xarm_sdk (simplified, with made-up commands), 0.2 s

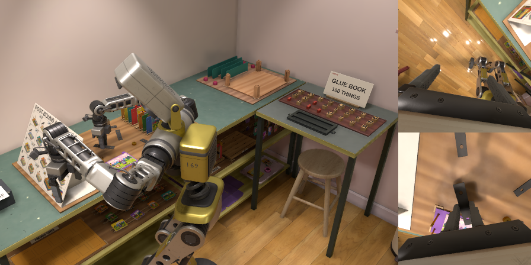R 481 -211 74, 0 0 -100, 6 -100 0, 22. L 271 378 329, 0 0 -100, 0 -100 0, 110. Base. Camera -422 1243 1185, 23 -81 -54, -96 -27 -1
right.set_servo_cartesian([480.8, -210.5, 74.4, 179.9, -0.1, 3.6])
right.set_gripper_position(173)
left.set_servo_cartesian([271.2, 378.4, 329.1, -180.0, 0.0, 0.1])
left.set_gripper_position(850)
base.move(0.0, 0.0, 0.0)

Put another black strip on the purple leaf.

right.set_servo_cartesian([471.8, -182.9, 87.4, 179.9, -0.1, -5.4])
right.set_gripper_position(126)
left.set_servo_cartesian([271.1, 378.5, 329.1, -180.0, -0.1, 0.1])
